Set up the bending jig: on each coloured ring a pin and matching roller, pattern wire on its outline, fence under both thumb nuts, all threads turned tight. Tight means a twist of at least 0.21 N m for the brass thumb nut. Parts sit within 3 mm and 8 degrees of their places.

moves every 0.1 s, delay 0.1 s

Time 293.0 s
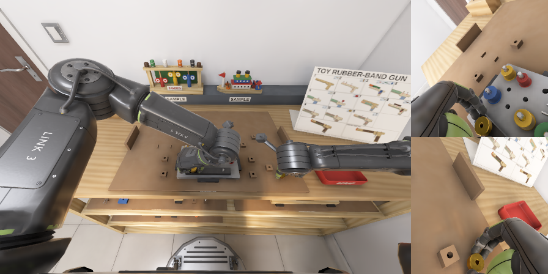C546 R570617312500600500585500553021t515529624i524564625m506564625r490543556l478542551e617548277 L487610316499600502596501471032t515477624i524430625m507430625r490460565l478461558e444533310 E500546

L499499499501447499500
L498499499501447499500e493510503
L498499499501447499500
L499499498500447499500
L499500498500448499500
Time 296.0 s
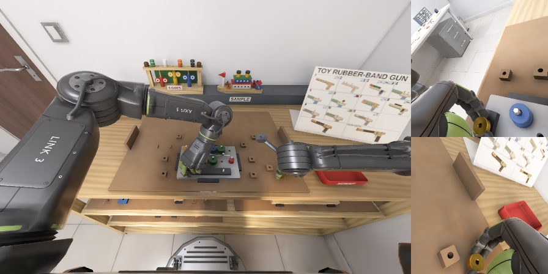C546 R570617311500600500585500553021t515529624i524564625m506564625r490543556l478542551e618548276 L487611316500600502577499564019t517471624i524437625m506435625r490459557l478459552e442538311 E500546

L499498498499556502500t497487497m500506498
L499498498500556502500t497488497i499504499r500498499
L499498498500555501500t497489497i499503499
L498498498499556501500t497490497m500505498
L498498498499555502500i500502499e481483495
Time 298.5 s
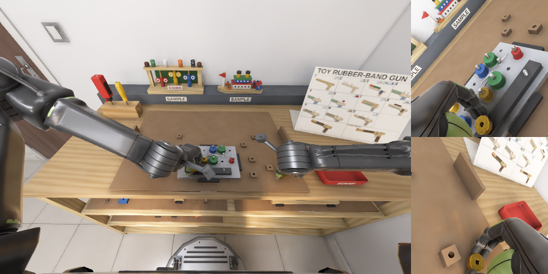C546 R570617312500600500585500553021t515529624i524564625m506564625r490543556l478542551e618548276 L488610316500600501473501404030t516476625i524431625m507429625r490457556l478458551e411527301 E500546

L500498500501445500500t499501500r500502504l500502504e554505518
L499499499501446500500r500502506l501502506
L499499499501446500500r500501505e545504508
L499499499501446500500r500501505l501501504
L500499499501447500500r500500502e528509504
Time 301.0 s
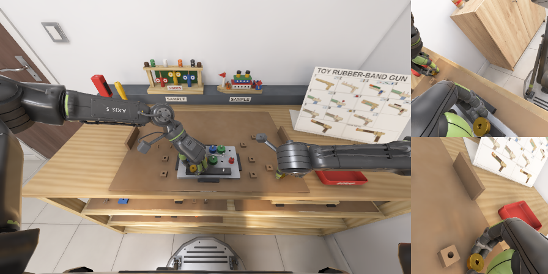C546 R570617312500600500585500553021t515528624i523564625m507565626r490543556l478542551e618548276 L487610316499600501410499544024t514473625i524435625m507434625r490460566l478461559e404534300 E500546

L500499499500503500500t503475491i498510497m499511496l501499497
L500499499500521500500r500500497
L500498498500543500500t502476491i498510497m500511496r500500497l501499498
L500498499500553501500t502476492l500500498
L501498499499555501500t501478492r500500497l500500498
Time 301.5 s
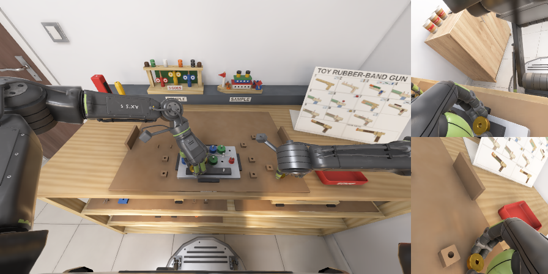C546 R570617312500600500585500553021t515528624i523564625m507565626r490543556l478542551e618548276 L487611316500600502436498577019t515470624i523437624m506435624r490460562l479460556e410538304 E500546

L500498498499555501500t501479493i499509497m500509497l500500498
L500498498499555501500t500481494i499508498r500499497l500499498
L500498499499556501500t499482494m500507498l500499498e544498508
L500498499499556501500t499483495i499507498r500499498l500499498
L500498498500555501500t499484495m500506498r500499498
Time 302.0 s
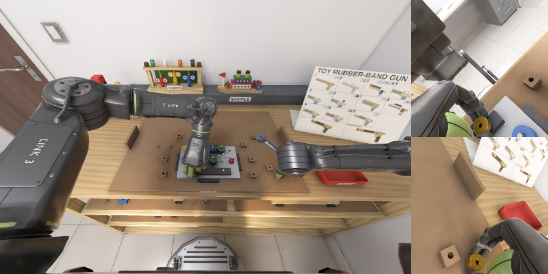C546 R570617311500600500585500553021t515528624i523564625m507565626r490543556l478542551e618548276 L487611316500600501534499594020t516471624i523437625m506435625r490459558l478459552e433541311 E500546

L500498498500555501500t498486496i499506498l500499499
L499498498499555501500t498486496m500505498r499499499
L499497498499555501500t498487496i499505498r499499499e517482496
L499497499500555501500r499498499e514473493
L499498498500556502500t497487496
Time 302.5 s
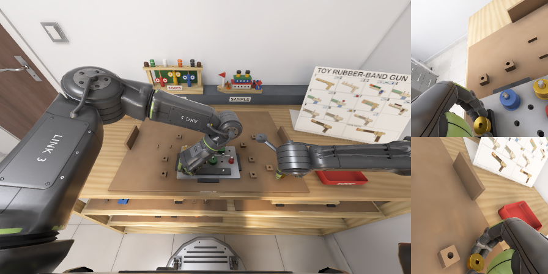C546 R570617311500600500585500553021t515528624i523564625m507565626r490543556l478542551e618548276 L487611316500600501598499518021t516471624i523436625m506435625r490458556l478458551e445536311 E500546

L499498498500556502500t498485496i499507499m500506498
L498498499499555501500t498484495i499508498m500507497
L498497499499556501500t498483495m500508497
L498498499500556501500t499484495
L498498499500555501500t499485496i499507498m500507498
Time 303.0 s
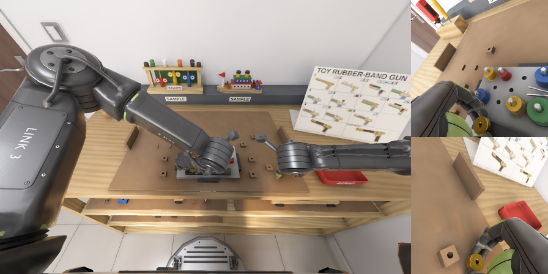C546 R570617312500600500585500553021t515528624i523564625m507565626r490543556l478542551e617548276 L487611316500600501565501424020t514471624i523437625m506435625r490457556l478458551e441527308 E500546

L497498499500555501500t499486496i499506498m500506498
L498498499500556501500
L498498499499555501500t499487496i499505498
Rt502508498i499497499m499495498 L498498499499555500500m500505498e448495477
L498498499500554500500t499488497
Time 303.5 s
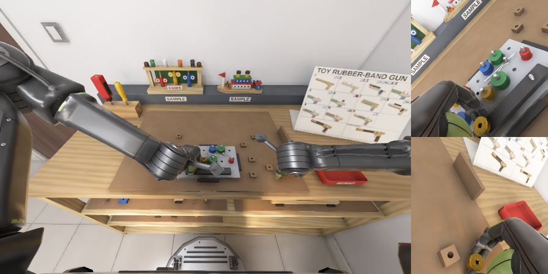C546 R570617312500600500585500553021t515528624i523564625m507565626r490543556l478542551e618548276 L488611316499600500467500406020t514471624i524437625m507435625r490457556l478458551e417524303 E500546

L498498499501534500500t499487496
L498498500501513499500t499485496i499507498m499507497
Rt500510497i500495498m500495498 Lm499508497
hold
Rt500512497i500494499m500494498 Lt500487496m500507498
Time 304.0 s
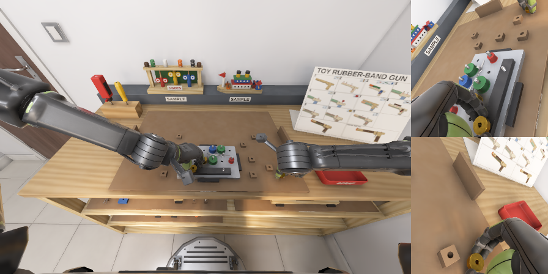C546 R570617312500600500585500553021t517529624i523565625m506564625r490543556l478542551e618548276 L488611316500600501432501427020t514470624i524436625m506434625r490457556l478458551e405522297 E500546

Rt500513497m500493498 L499498501500498500500t500495499i500503500m500503500
Rt500514496i499493498 L499498500500496500500t500501500i500499500m500499500e498506502
Rt500513496i499493498 L499499500501496500500t500503500i500497500m500497500e497510503
Rt500511497i499494498 L499499500501493500500t500504500i500495500m500495500e498511504
Rt500510498i499495499m500494498 L499499500500477500500m500497500
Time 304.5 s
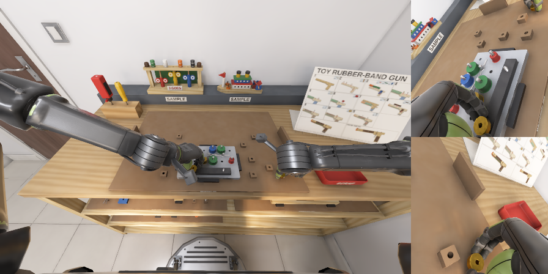C546 R570617312500600500585500553020t516529624i524564625m506564625r490543556l478542551e618548276 L488611316499600502436501423025t514473624i524434625m506432625r490457556l478458551e405525297 E500546

L499499499500458499500i500499500e532507519
Rt500509498i499496499m500495498 L500499499501448499500t500502500i500499500r500501502l500500502
L500499499501446500500t501501500i500499500r500502506l501502505
Rt500508498i499497499m500496498 L500499499501446500500i500498500r500502504l500501503e553505517
Rt500507498 L500499499501447500500r500502506l501502505
